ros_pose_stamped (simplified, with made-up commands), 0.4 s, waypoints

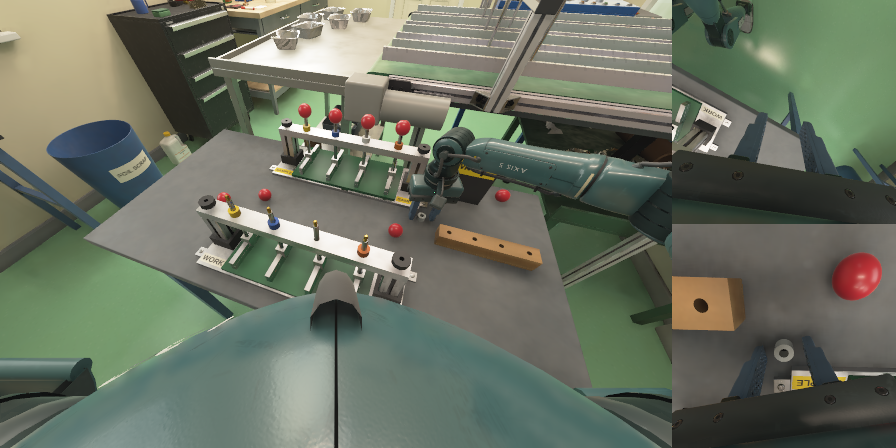R 502 -233 15, 0 0 -100, 9 100 0, 44. L 240 473 232, 0 0 -100, 0 100 0, 40. Base. Head 0 52. Camera 105 0 476, 62 0 -78, 0 -100 0
right_pose: {position: {x: 0.5018, y: -0.2333, z: 0.0148}, orientation: {x: -0.045, y: -0.999, z: 0.000, w: 0.000}}
right_gripper: {position: 0.0440}
left_pose: {position: {x: 0.2401, y: 0.4725, z: 0.2323}, orientation: {x: 0.002, y: 1.000, z: 0.001, w: 0.001}}
left_gripper: {position: 0.0403}
base: {forward: 0.0000, left: 0.0000, turn_left: 0.000}
head: {pan: 0.000, tilt: 0.899}

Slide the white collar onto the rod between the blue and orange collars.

right_pose: {position: {x: 0.5018, y: -0.2340, z: 0.0148}, orientation: {x: -0.045, y: -0.999, z: 0.000, w: 0.000}}
right_gripper: {position: 0.0025}
base: {forward: 0.0001, left: 0.0002, turn_left: 0.000}
